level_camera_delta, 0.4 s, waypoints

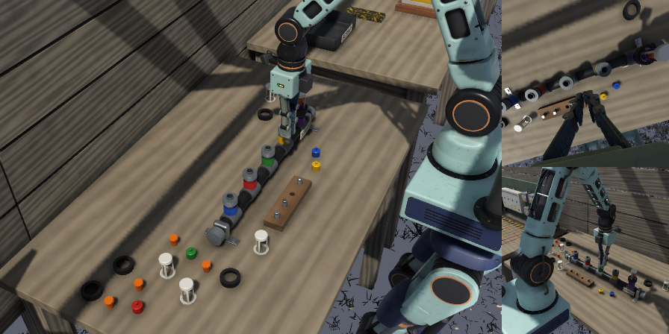R 85 860 1145, -1 100 -1, 53 1 85, 11. Base. Camera 1004, -1 65 76, 100 1 0

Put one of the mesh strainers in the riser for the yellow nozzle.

R495488566500500500498 B500500500
